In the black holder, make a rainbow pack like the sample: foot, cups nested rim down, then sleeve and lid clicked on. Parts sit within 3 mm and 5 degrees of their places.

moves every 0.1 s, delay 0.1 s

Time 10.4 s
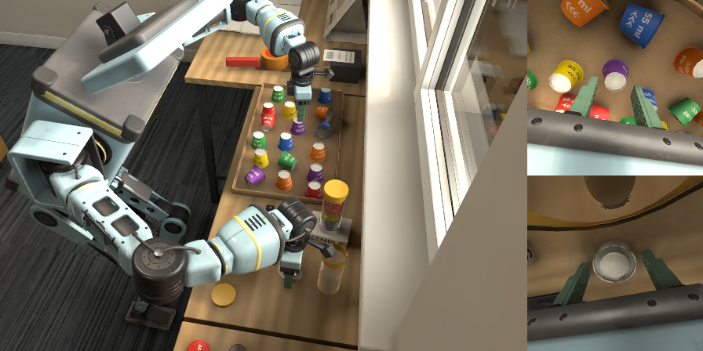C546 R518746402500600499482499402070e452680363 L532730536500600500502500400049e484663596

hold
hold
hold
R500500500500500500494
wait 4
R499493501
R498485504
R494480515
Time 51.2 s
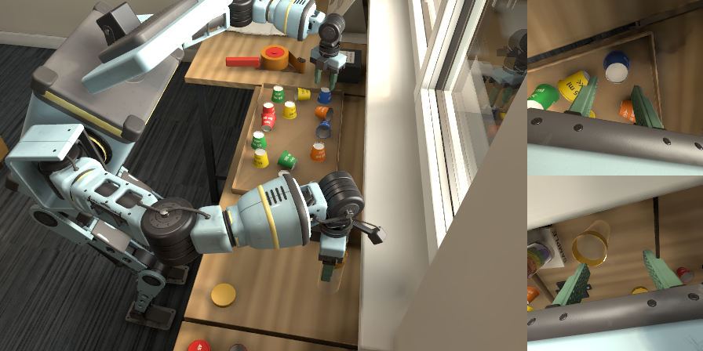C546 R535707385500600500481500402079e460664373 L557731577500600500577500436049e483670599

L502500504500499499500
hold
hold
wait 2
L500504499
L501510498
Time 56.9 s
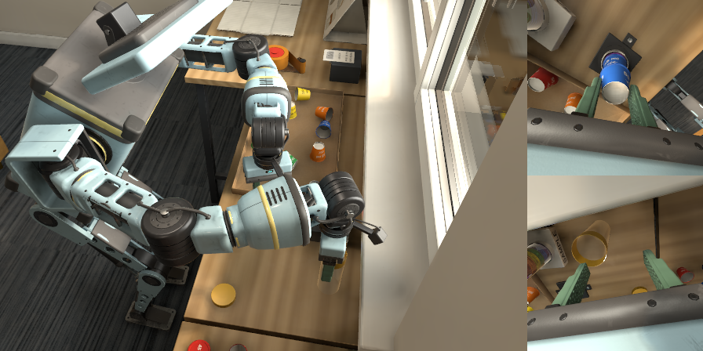C546 R535707385500600500481500402079e460664373 L503719440499600500402499481039e494664517

hold
L500505500
L500511500
L500519500e501507500
L501524500e501509499
L501524500
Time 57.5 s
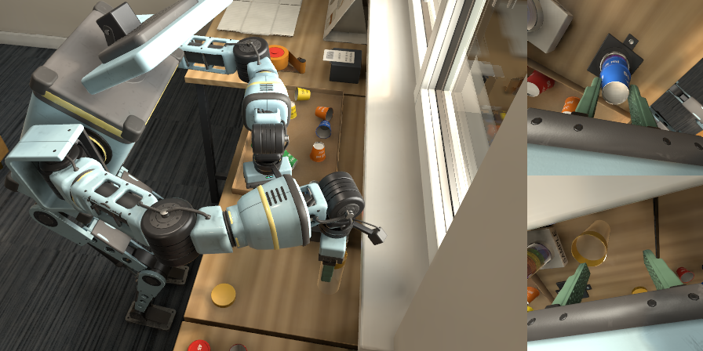C546 R535707385500600500481500402079e460664373 L503724440499600500402499481039e495666517

L501520500
L500514500
L500508500500500500517
hold
hold
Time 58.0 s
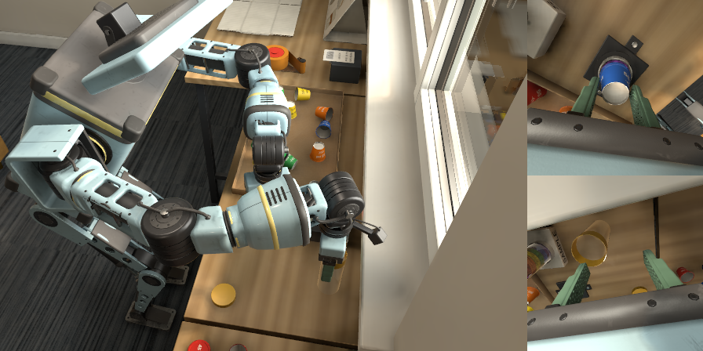C546 R535707385500600500481500402079e460664373 L503733440499600500402499481057e495671517

L500500500
hold
hold
L500493500
L501484501
L504477507500501500500
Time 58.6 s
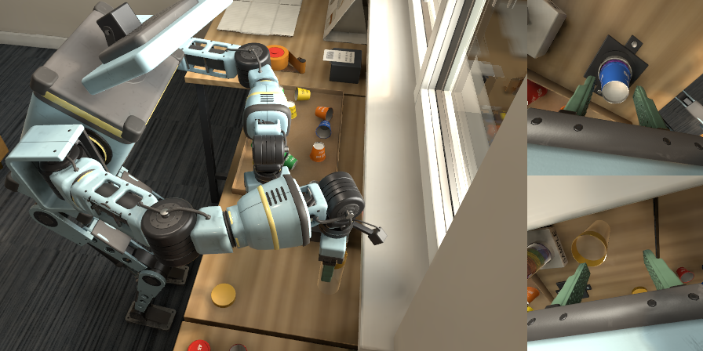C546 R535707385500600500481500402079e460664373 L503729440499600500402499481056e495670517

L508476516499503500500
L515483530497505501500e510490534
L521492543497506501500e511495547
L525499551496508501500e511502553
L527501552496509501497e507504555
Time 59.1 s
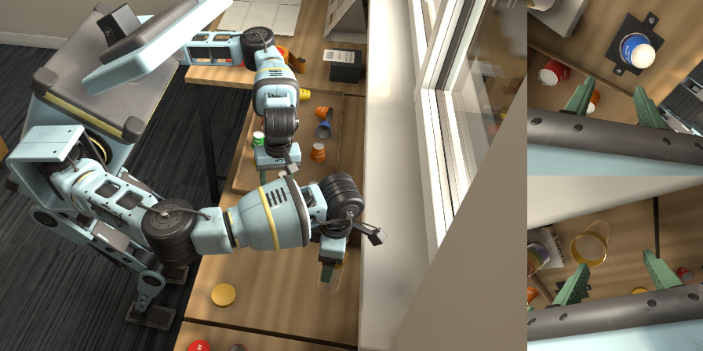C546 R535706385500600500481500402079e459663373 L512721457499600495400498491056e500666536

L526506554496508502500e504510554
L527501553496508501500e499506554
L527503554496509501500e496507550
L527503553495509500500e493507548
L527503553495508500500e491507544
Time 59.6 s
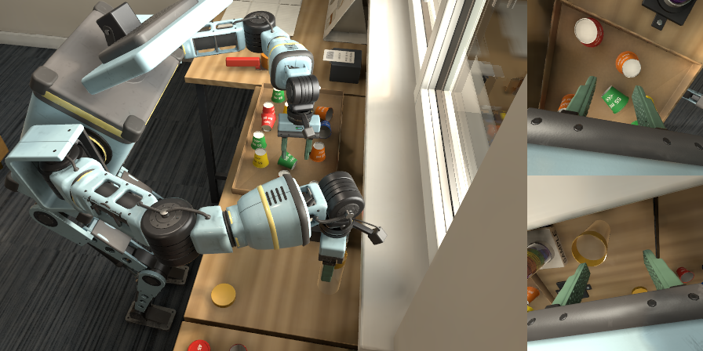C546 R535707385500600500481500402079e460664373 L527724486496599487400496507053e499670565

L526503554496508500500e490508539
L527503554496508500500e488506536
L527503554496508500500
L527502553495508500500
L526504552495508500500
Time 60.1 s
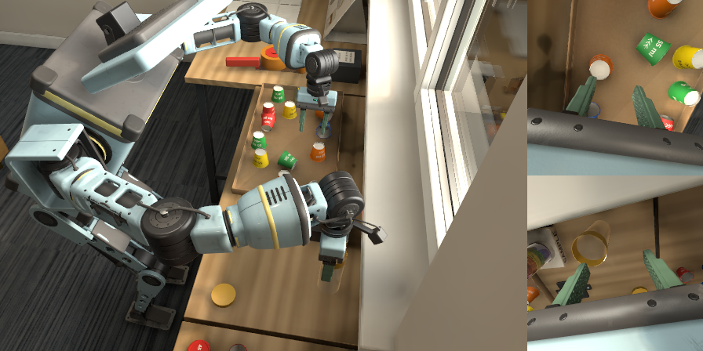C546 R535707385500600500481500402079e460663373 L540725512493598480402497521053e494673581

L523507546496508499500
L518511538497506499500
L512512524498504499500
L506512512
L502508503
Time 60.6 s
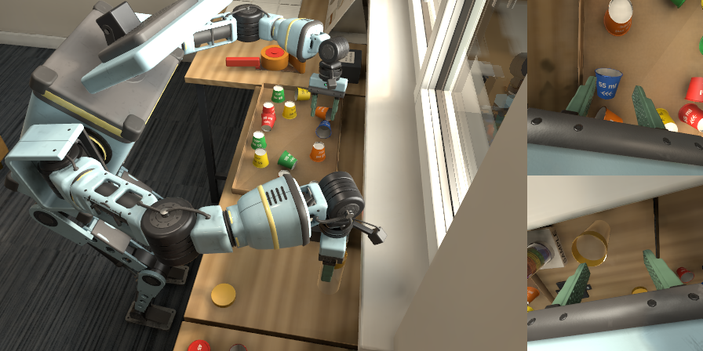C546 R535707385500600500481500402079e460664373 L550730532492596474405500531053e490678589

hold
hold
hold
L503503501500498500500e501497499
L505508501500495500500
L506515501500494500500
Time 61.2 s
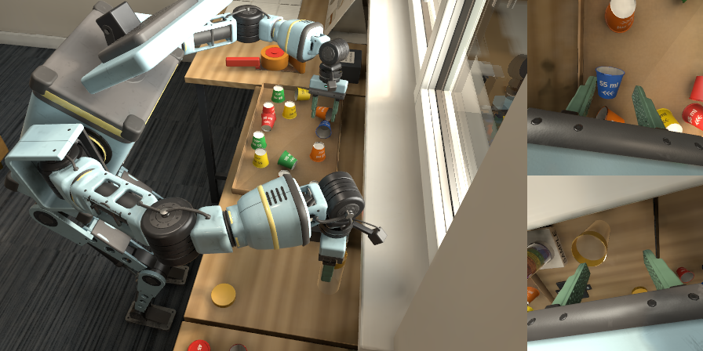C546 R535707385500600500481500402079e460664373 L550732532492596475405500530053e490679589

L505520502500494500500
L503522502
L501521501
L501517500
L501511500
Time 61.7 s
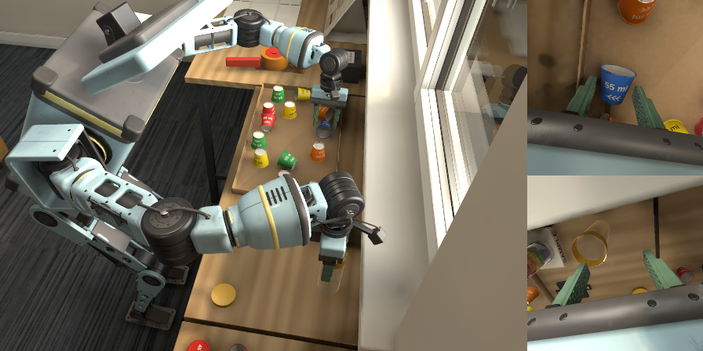C546 R535707385500600500481500402079e460664373 L553741533494596474403500523053e490683588

L500505500
hold
hold
L500500501500500500490
hold
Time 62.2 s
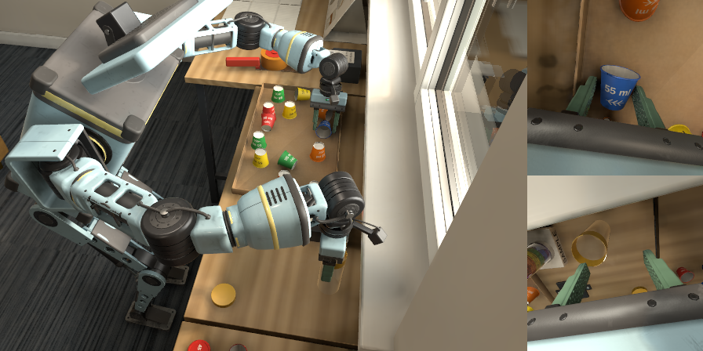C546 R535707385500600500481500402079e460664373 L553744533494596474403500523053e490684588

hold
hold
hold
hold
hold
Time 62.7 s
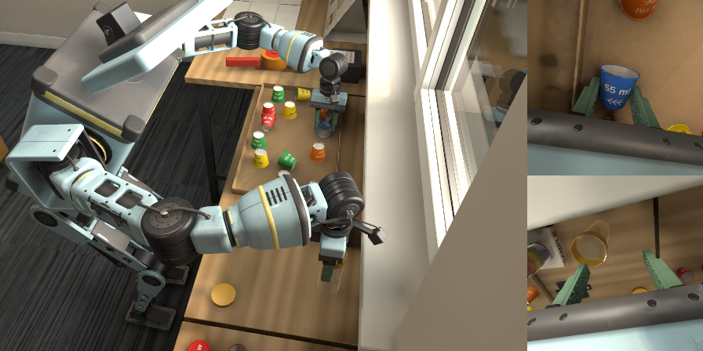C546 R535707385500600500481500402079e460664373 L553744533494596474403500523043e490684588

L500499500500500500497
hold
hold
hold
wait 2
L500493500
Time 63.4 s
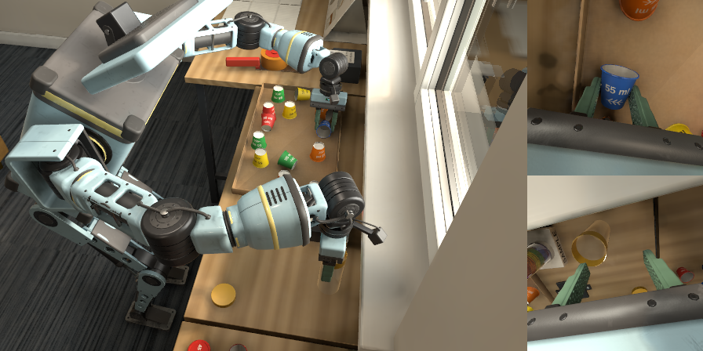C546 R535707385500600500481500402079e460664373 L553744533494596474403500523041e490684588

L500484499
L499473498499501499500
L497467495499503497500e497485506
L493468487497508490500e493485513
L488476477495514484500e489491518
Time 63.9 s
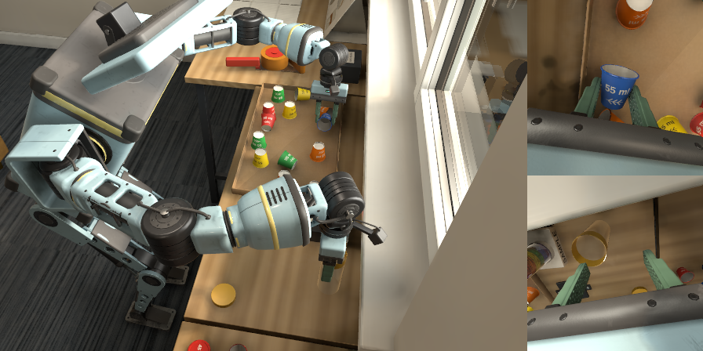C546 R535707385500600500481500402079e460664373 L552732531497596473404504526041e489678591

L482487467495521476500
L479492460495525470500
L477495457496526468500
L477495457499524467500
L476495457502523466500
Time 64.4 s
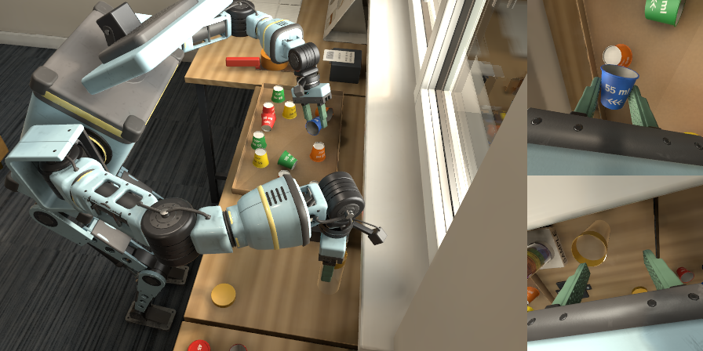C546 R535707385500600500481500402079e460664373 L541726512530587460436549559041e483680600

L475494457504522465500e502505497
L476493459506520464500
L476493459508518464500
L477493460511515464500
L477491459512513462500
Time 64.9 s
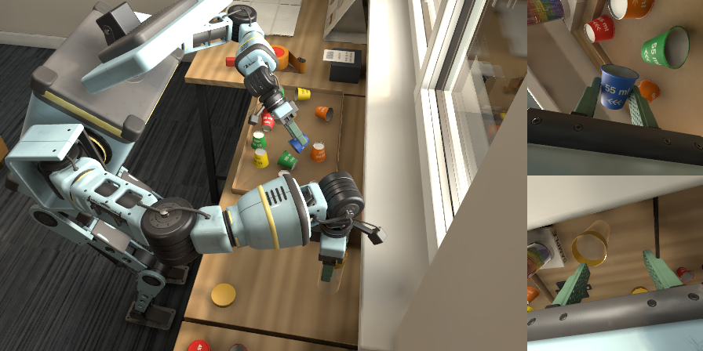C546 R535707385500600500481500402079e460664373 L528723490562561451501562578041e488686592

L475490458514511462500
L474490459515509462500
L475490461516505463500e521511439
L476491464516503465500
L482492472513501473500
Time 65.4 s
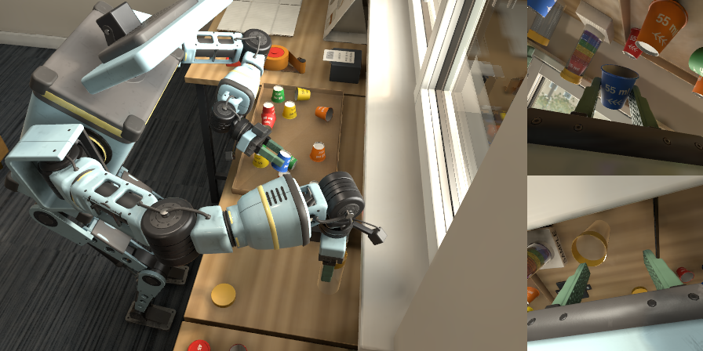C546 R535707385500600500481500402079e460664373 L515719471582527450543526586041e496693570

L488495482509500482500
L494498491504500491500
L498499497
L500500500500500500500
hold
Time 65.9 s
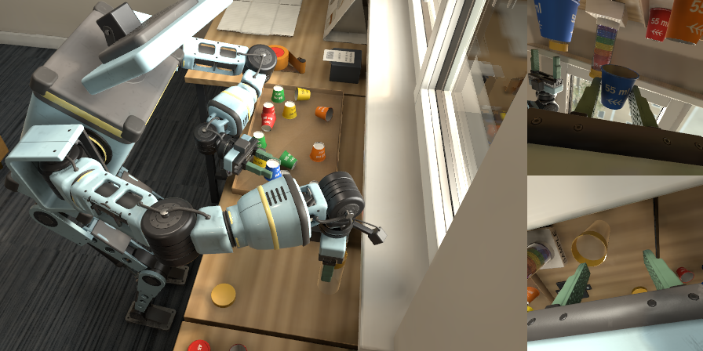C546 R535707385500600500481500402079e460664373 L509717462587509452548500588041e499694554

hold
hold
L499500493
L498500485
L495500474
L493501466e499504464
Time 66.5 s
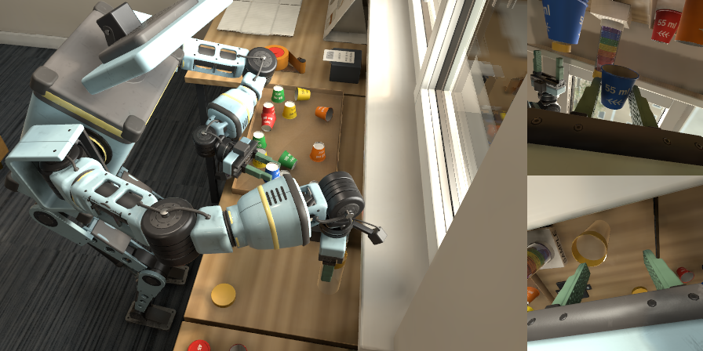C546 R535707385500600500481500402079e460664373 L508717456587509452548500587041e499696547

L493501462e496504459
L493502463e495505464
L494506472
L496510482
L499516492
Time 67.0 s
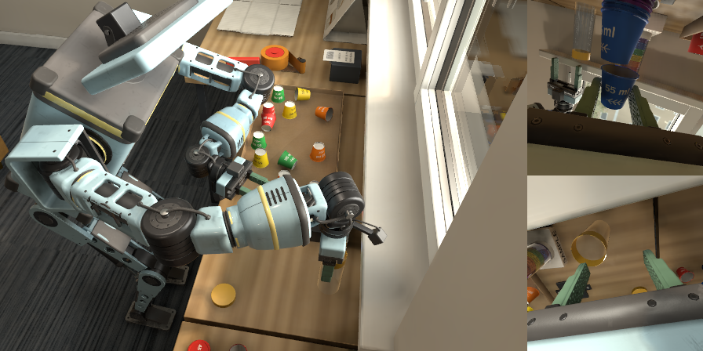C546 R535707385500600500481500402079e460664373 L505719440587509452548500588041e496699531

L499522497
L500523500
L500522500
L500515501
L499509500500500500516
